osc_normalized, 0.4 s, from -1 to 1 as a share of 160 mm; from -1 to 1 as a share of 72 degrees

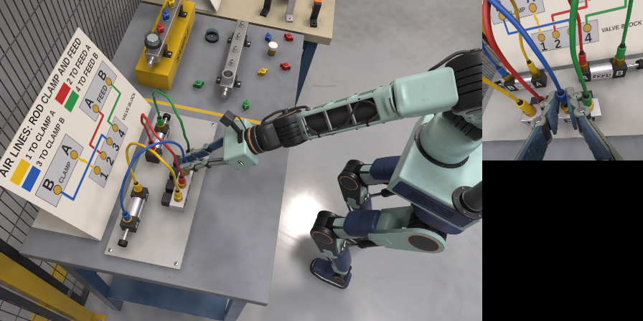R 564 424 99, 68 41 -60, 51 -86 -1, 15. Camera 276 804 936, 19 -47 -86, -85 -52 10

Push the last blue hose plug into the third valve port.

[0.003, -0.005, -0.112, 0.000, 0.000, 0.000, 0.90]
